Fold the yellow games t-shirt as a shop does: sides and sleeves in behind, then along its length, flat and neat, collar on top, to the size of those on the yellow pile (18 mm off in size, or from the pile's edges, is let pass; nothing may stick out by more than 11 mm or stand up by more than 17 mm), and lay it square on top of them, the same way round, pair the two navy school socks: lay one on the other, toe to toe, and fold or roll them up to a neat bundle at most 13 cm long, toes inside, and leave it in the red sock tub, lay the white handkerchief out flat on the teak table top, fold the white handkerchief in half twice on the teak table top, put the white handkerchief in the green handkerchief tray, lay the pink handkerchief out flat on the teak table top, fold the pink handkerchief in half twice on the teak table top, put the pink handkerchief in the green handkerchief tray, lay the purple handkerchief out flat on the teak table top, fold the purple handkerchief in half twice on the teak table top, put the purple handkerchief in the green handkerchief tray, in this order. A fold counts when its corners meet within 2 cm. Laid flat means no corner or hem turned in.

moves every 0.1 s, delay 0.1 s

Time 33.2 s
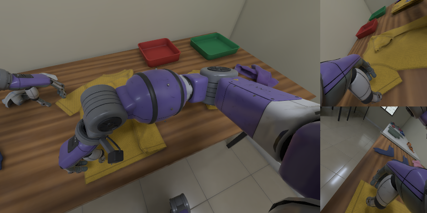C553 R450596269500600500407500464031t515524624i521570626m504570625r487571622e538561313 L395596329500600500442500419040t515480624i521425625m504425625r488425621e387534239 E477553

R497508494500499500500 L504510507
R497508495500499500500 L504509506
R497507496500499500500 L505508506500499500500
R497506497 L505507505
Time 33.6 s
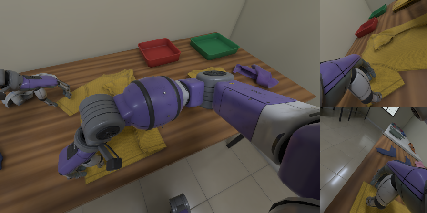C553 R449600267500600500407500462031t515524624i521570626m504570625r487571622e536563311 L397600332500600500442500418040t515480624i521425625m504425625r488425621e389537242 E477553

R497505498500499500500 L504506504
L502504502
R499501499
hold
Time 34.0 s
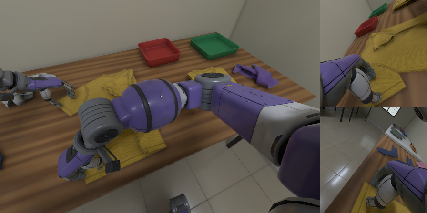C553 R448601266500600500408500461031t515524624i521570626m504570625r487571622e535564311 L399602333500600499443500418040t515480624i521425625m504425625r488425621e390538244 E477553

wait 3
R500502500 L500502500
R500506500 L500505500
R500509500 L500508500
R501510500 L500510500
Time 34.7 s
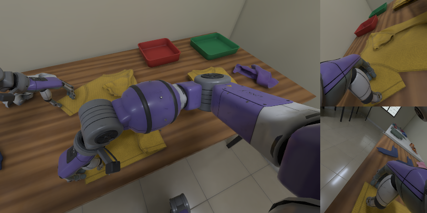C553 R448603266500600500408500461031t515524624i521570626m504570625r487571622e535565310 L398603333500600499443500418040t515480624i521425625m504425625r488425621e390538244 E477553

R501509500 L500510500
R500509500 L500508500
R500509501 L500509499
R500507501 L500507500
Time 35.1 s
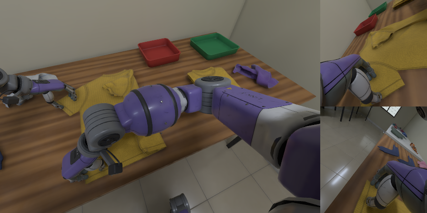C553 R448605266500600500408500461031t515524624i521569625m504570625r487571622e535567310 L398605334500600500443500418040t515481624i521426625m504426625r488425621e390540245 E477553

R500505501 L500506499
R500504501
R501504501i500499500r500496500 L500505500r500505500
R502503502t501513497i500492498m500496499r500493500 L501505501t501486498i500507499m500503500r500506500
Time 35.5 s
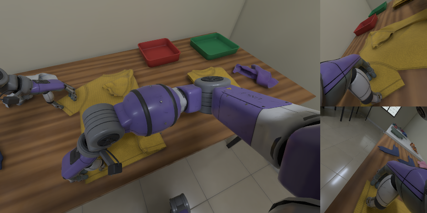C553 R448605266500600500408500461031t515523624i521569625m504570625r487571622e535567310 L398605334500600500443500418040t515481624i521426625m504426625r488425621e390540245 E477553

R503503502t503528491i499483495m500492497 L501504502t503471492i499516497m500508498
R503503502t505541481i499476491m501487495 L502504502t505457483i499524493m500513496r500503500
R503502501t504532483i499481492m501489496r500497500 L502503502t504465483i499522492m500513496r500505500
R503501501t504523488i499483493m500491498r500496500 L501502502t502481491i500515495m500510498r500507500
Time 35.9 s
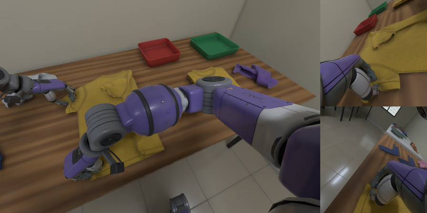C553 R449606266500600500408500461001t516544618i520558622m504562622r487564622e537567310 L399606334500600500443500418003t517455618i520440623m504434623r488431621e391540245 E477553

R503502501t504522489i500481493r500496500 L502503502t502482491i500517494m500507499r500506500
R503503502t505523488i501480492m500492498r500497500 L502504502t502484493i500517495r500505500
R503503502t505524486i500478491m501490497r500496500 L502504502t502481490i499519493m501508498r500505500
R503503501t504524486i494479491m501491497r500496500 L502504502t502484492i499518493r500505500
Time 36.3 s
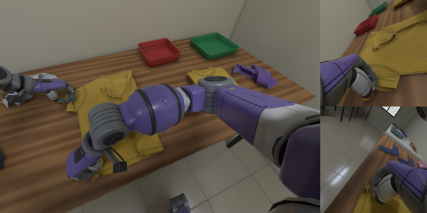C553 R450606267500600500408500461000t517548618i525557623m504557622r487560622e538567310 L399606335500600500443500418000t517453618i521440624m504440623r488438622e392541246 E477553

R503503502i494479491m501490496r500496500 L502505502t503477487i500522491m500510497r500504500
R503504503t506524485i498477490r500497500 L502505503t504475485i501523490
R504504502t505525485m500489496r500497500 L502504502t503474485i499524490m500510497r500502500
R504503502t506526484i497476489m500489495 L502504501t502473484i498524489m501510496r500502500
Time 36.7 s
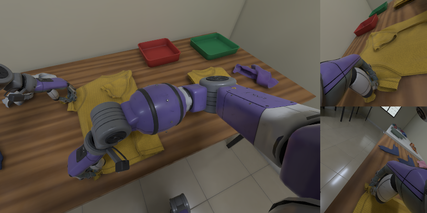C553 R451606267499600500408499461000t515549618i522557624m504557623r487555622e539567310 L400606336501600500443500418000t518453619i522441624m504443623r488443622e392541247 E477553

R503504502m501488495r500497499 Li500525489r500502500
R503504502t506527483i498474488 Lt503472483i498526488m501510495r500503500
R504504502t506527483m502487495
Rr500498500 Lt504471483
